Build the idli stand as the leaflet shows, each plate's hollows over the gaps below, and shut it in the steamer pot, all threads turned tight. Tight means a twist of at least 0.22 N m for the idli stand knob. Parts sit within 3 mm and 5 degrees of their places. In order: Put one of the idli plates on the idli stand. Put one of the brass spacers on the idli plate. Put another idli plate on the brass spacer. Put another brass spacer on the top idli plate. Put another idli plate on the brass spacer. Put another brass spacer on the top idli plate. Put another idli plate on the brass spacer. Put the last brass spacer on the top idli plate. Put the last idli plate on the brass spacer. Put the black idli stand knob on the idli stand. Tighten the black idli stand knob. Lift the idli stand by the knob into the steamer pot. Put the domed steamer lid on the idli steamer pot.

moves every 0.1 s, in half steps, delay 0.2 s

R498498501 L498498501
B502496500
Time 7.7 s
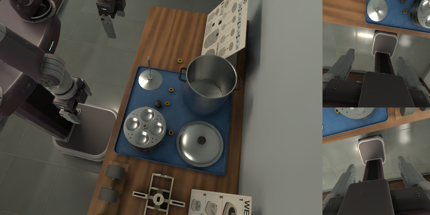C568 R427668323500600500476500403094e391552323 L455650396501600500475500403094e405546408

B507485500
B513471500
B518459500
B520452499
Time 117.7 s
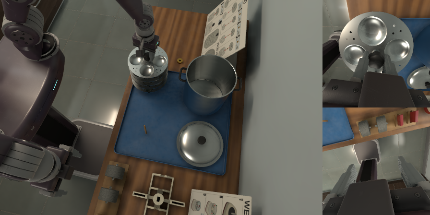C568 R429661269500600500476500403094e381555282 L480694393500600501587500450033e440580387

L498498499498608501500
L498498499499610502500
L498498499499610502500
L498500501498608501500
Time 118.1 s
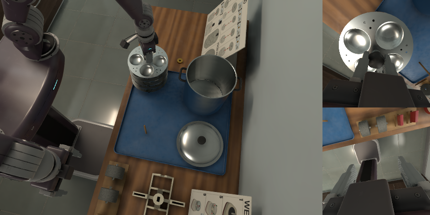C568 R429661269500600500476500403094e381555282 L480694393501600501522500403033e440580387

L498500501498610501500
L498500499501608502500
L498500499501608502500
L498500501499608502500
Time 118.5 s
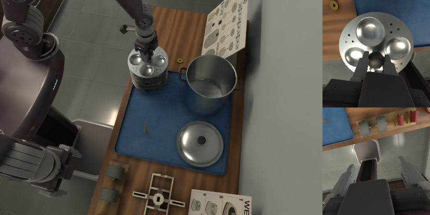C568 R428661269500600500476500403094e381555282 L480694393501600500442501418033e440580387

L498500501498608501500
L498500499500608500500
L498500499501610502500
L498500501501610502500
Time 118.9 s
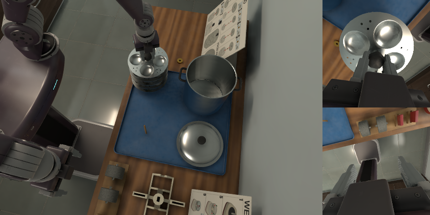C568 R428661269500600500476500403094e381555282 L480694393501600500401501487033e440580387

L498500501500608500500
L498500501500608500500
L498500501501602502500
L498500501500562500500
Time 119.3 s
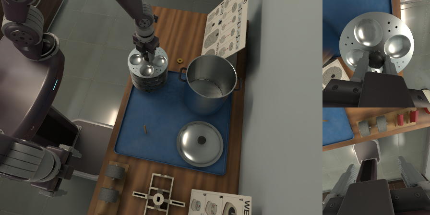C568 R428661269500600500476500403094e381555282 L480694393501600500424501565033e440580387

L498500501500520500500
hold
hold
L498500501501454502510
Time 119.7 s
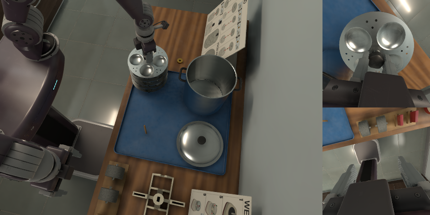C568 R428661269500600500476500403094e381555282 L480694393501600500463500593033e440580387

L498500501501408502509
L498500501500392500500
L498498499502390499500
L496496499502390501500
